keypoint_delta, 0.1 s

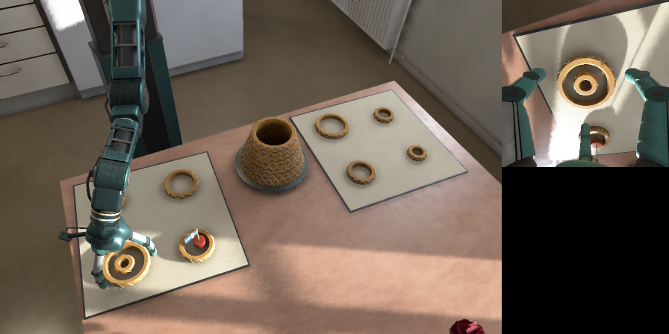R -316 890 442, 0 100 0, 36 0 93, 134, tips 0 -76 153, 65 38 153, -65 38 153. Base. Camera 948, 0 78 63, 100 0 0

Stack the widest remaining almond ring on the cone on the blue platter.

R501512502498500496502500504t500500500i500500500m500500500 B500500500
